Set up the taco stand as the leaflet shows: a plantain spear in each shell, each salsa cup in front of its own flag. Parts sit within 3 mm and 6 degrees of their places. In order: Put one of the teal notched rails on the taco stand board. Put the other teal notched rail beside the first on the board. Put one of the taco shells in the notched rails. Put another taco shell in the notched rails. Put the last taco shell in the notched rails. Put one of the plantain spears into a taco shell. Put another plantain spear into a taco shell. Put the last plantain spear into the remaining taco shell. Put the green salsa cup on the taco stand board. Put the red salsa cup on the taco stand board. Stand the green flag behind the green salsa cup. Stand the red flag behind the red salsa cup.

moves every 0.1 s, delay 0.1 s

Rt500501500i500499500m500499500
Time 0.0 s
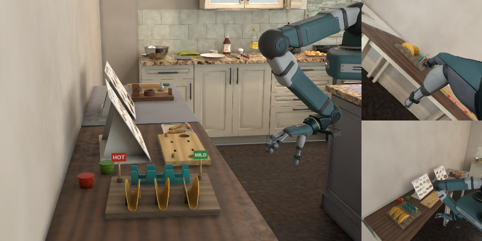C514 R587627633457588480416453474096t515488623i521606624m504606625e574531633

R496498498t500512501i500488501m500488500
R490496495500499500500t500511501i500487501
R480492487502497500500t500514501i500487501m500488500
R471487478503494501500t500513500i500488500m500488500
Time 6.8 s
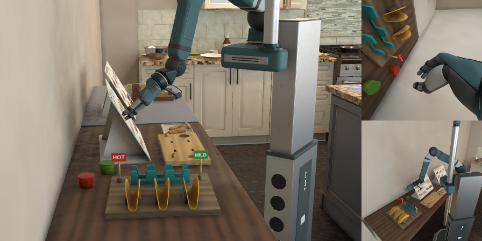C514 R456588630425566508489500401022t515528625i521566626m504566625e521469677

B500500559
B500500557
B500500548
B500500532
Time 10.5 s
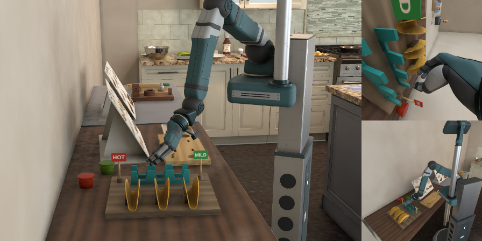C514 R475620607425566494508500400022t515528625i521566626m504566625e530501664

hold
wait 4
R501505500
R501511499
R501516499
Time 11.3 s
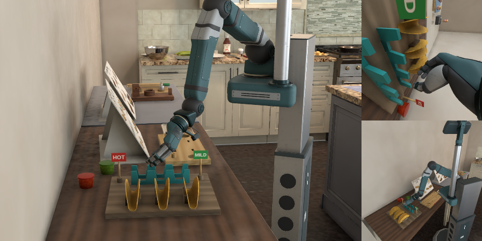C514 R475622607425566494508500400022t515528625i521566626m504566625e530501663

R501518499
R501518499
R501517500
R501513500
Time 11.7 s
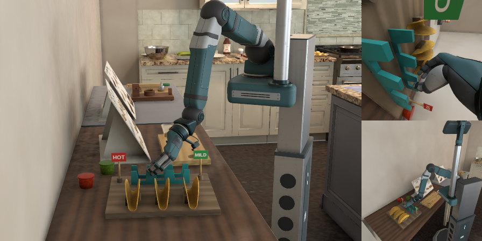C514 R475629606425566494508500400022t515528625i521566626m504566625e528508661

R500509500
hold
hold
R501500500t500506500i500494500m500495500
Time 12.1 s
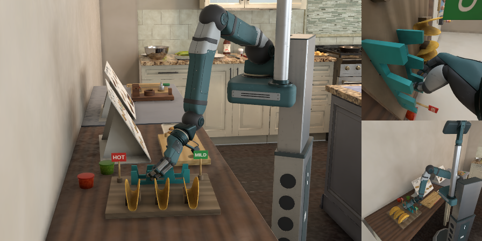C514 R475633607425566494508500400022t515528625i521566626m504566625e527511659

hold
Rt500506500i500494500
Rt500505500i500494500m500495500
Rt500505500i500494500m500495500
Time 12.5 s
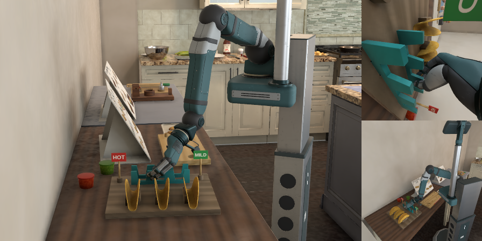C514 R475633607425566494508500400011t515534625i521560626m504561625e527511659

Rt500505500i500494500m500495500
Rt500501500i500495500m500495500
Rt500503499i500497499m500499500
Rt501508497i500495498m500499499
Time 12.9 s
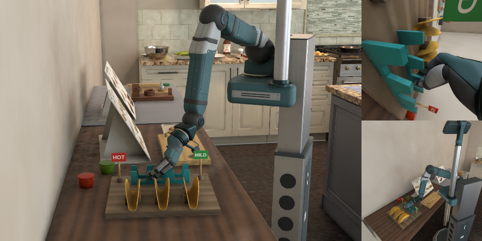C514 R475633607425566494508500400005t515535625i521555627m504556626e527511659

Rt501512496i499494497
Rt501510497
Rt501510497i499493497m500497498
hold
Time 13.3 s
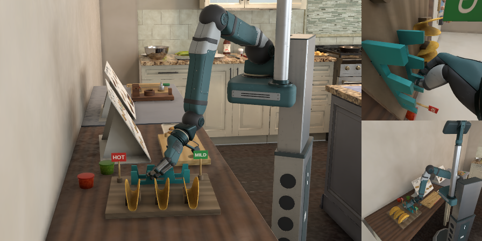C514 R475633607425566494508500400004t515537624i521555626m504557625e527511659

Ri500493498m500497499
hold
R500498500
R500493500
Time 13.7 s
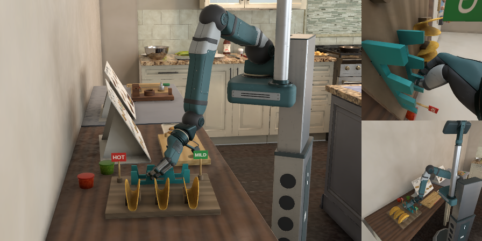C514 R475633607425566494508500400004t515537625i522555626m504557625e527511659

R500486500
R500478501
R500470501
R500460503
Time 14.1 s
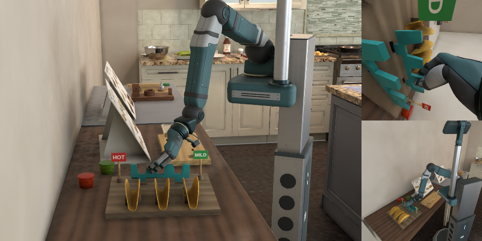C514 R475626607425566494508500400004t515537625i522555626m504557625e528506661

R500453505500501499500
R499451509
R499452513500502500500
R499453518500503500500
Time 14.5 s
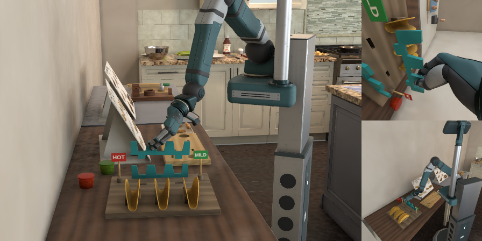C514 R475606609425566495507500400004t515537625i522555626m504557625e534491669

R498455523500503500500
R498459528500504500500
R498462532500505499500
R497464536500506499500
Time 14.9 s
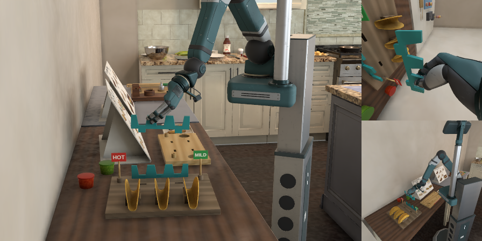C514 R475587619425567498502499400004t515537625i522555626m504557625e542476682

R497466538500506500500
R497469539500507500500
R497472538500507500500
R497477533500506500500
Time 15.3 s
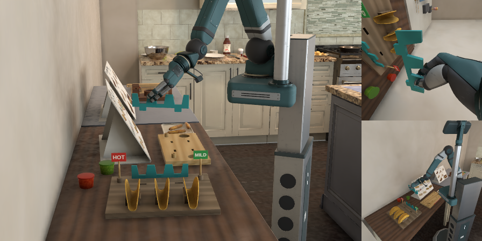C514 R475573635426567504493499400004t515537625i522555626m504557625e552466696

R497482527501505500500
R497488520501504499500
R497492513
R498497506500501500500
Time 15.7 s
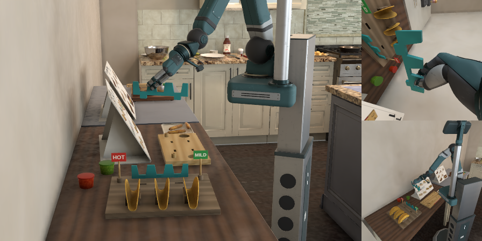C514 R474566645427568509487499401004t515537625i522555626m504557625e559462705

R499499503
hold
hold
R500500500500500500500
hold
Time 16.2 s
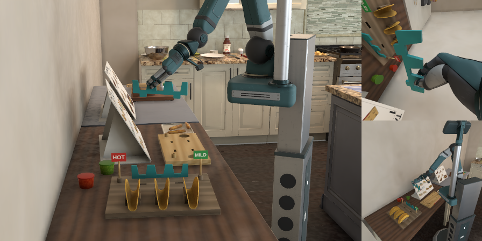C514 R474566646427567510486499401004t515537625i522555626m504557625e560462706

hold
B500500498
B500500490
B500500477
R499500501 B500500464
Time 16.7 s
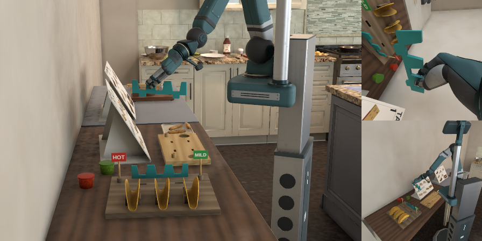C514 R473566649427567511484499401004t515537625i522555626m504557625e560462706

B500500454
B500500445
R500499501 B500500437
B500500430
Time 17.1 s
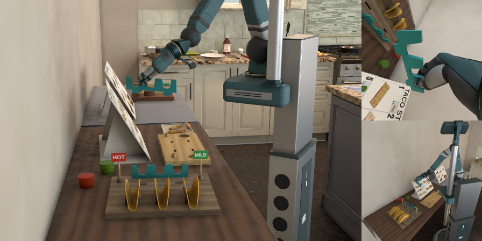C514 R464566667429567522470499405004t515537625i522555626m504557625e559462711

B500500425
B500500423
B500500422
B500500423
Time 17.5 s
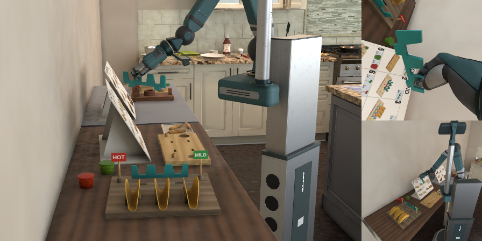C514 R457565697436567537449499414004t515537625i522555626m504557625e559462718

Rt501509498i499492497 B500500426
B500500432
B500500438
B500500447
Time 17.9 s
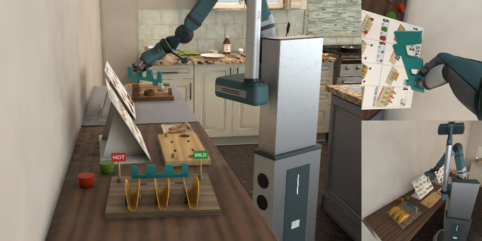C514 R456565726446567550432499427004t515537625i521555626m504556625e561462725

B500500456
B500500467
R500500499 B500500479
B500500491
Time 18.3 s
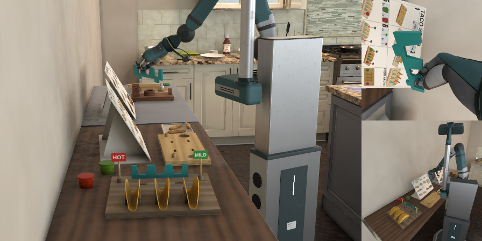C514 R459565743452567556423499436004t515537625i521555626m504556625e563462729

R500500499 B496500496
B487500495
B477500491
B467500486
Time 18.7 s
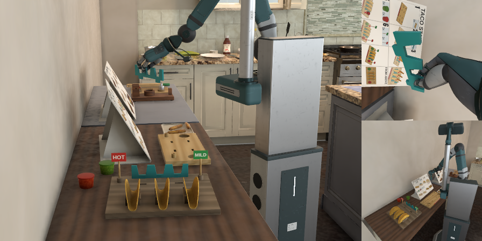C514 R460566742453568557422499437004t515537625i521555626m504556625e564462727

B459501482
B451501478
R501499500 B445501476
B439501473
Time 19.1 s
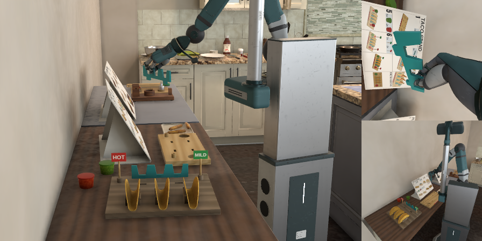C514 R470566732456567560419499442004t515537625i521555626m504556625e572462713

B435502471
B432502470
B431502471
B431502471
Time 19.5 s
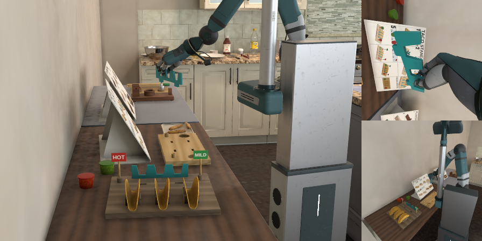C514 R483565716462567563414499449004t515537625i521555626m504556625e583462690

R500500500 B434502471
B437502473
B442502475
B449501478
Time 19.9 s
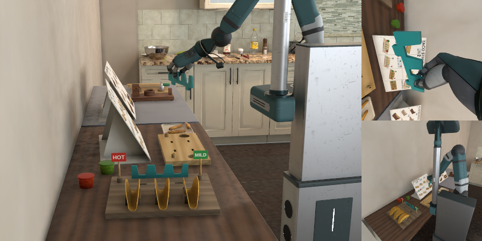C514 R495565700468567566410499457004t515537625i521555626m504556625e592462664

B456501482
R500500501 B463501485
B473501488
B483500493
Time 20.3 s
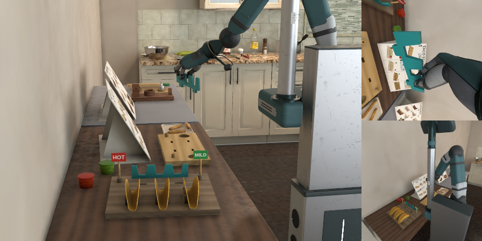C514 R502565688471567568408499462004t515537625i521555626m504556625e597462646

R499501502 B492500498
hold
hold
hold
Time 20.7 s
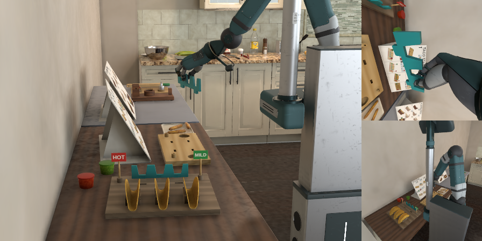C514 R503566686472567568407499462004t515537625i521555626m504556625e598462641

hold
hold
hold
R501506504500501500500
R501514508500502500500
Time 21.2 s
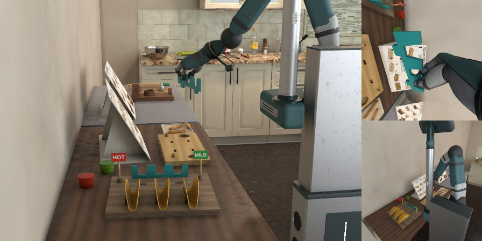C514 R503566686472567568407499462004t515537625i521555626m504556625e598462642

R502526514499504501500
R503537520499505501500
R504543524499506501500
R504545525499506501500
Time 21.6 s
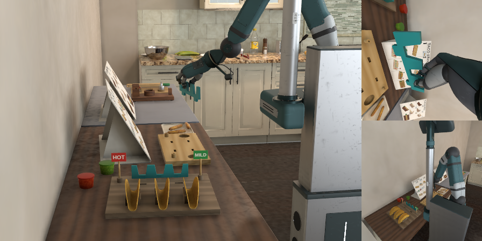C514 R504576692475568569405498467004t515537625i521555626m504556625e588465647

R505546526499506502500
R505545526499506502500
R504546525499506501500
R504546525499506501500
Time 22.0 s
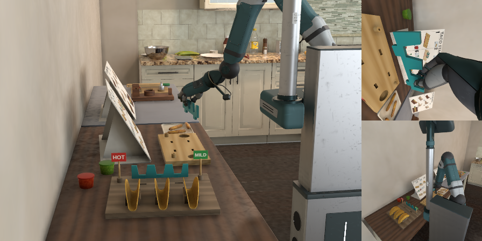C514 R505596703480569570403496477004t515537625i521555626m504556625e573477659

R504545524500506502500
R504543522500505502500
R504538518500504501500
R503531513500503500500
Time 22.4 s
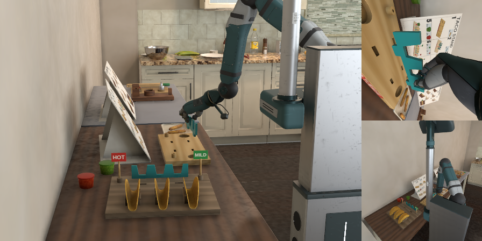C514 R507616713485569571401493485004t515537625i521555626m504556625e561493671

R502521508500502500500
R501513503
R500506500
R500501500
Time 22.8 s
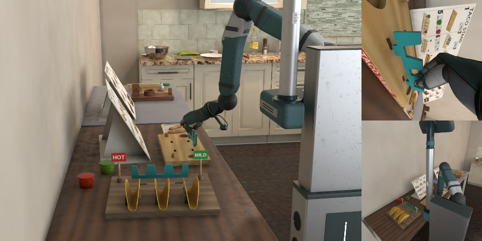C514 R508626717487569571401493488004t515537625i521555626m504556625e557502676

hold
hold
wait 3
R499499498498501501500
R498498496496502501500
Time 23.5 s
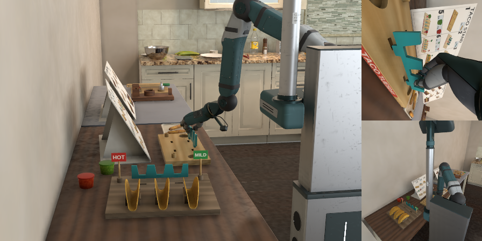C514 R508626717487569571401493488004t515537625i521555626m504556625e557502676

R498499496495502500500t501510497i499493498
R498500496496501500500
hold
hold
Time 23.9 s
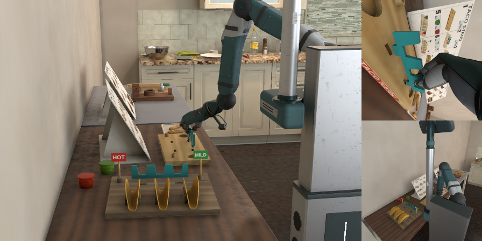C514 R507626715488573567401492491004t515537625i521555626m504556625e557501675

R500500500
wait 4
R500501500501499499500
R500502499
R500502499501499499500
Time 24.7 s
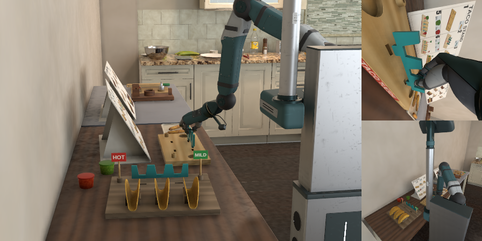C514 R507627715488573567401493490004t515537625i521555626m504556625e557501675

R500503499501499499500
R500503499501499499500
R500504500
R501504500
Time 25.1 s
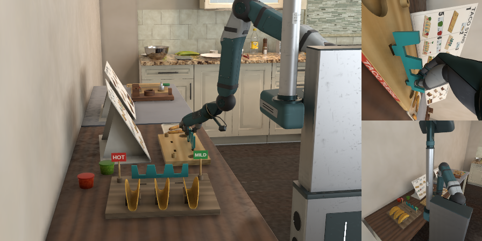C514 R507628715488572568401494488004t515537625i521555626m504556625e557502675

R501504500
R500504499
R500505500
R500505500
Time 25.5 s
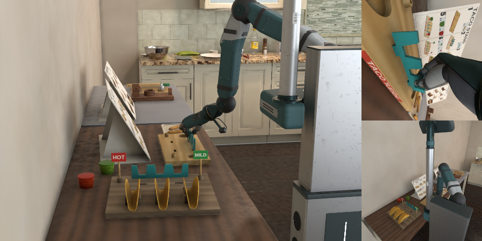C514 R507630715488572568401494488004t515537625i521555626m504557625e556504676

R500505499
R500504499
hold
hold
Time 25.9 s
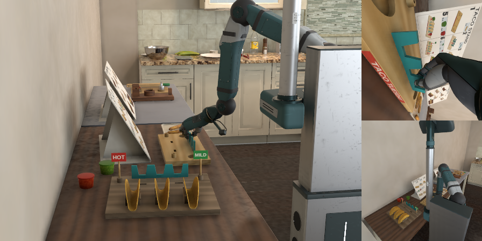C514 R507632715488572568401494488004t515537625i521555626m504557625e555506676

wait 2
Rt501505499i500496499m500499500
Rt501500500i500499500m500499500
Rt500498500i500502500m500502500
Rt500496500i500504500m500504500
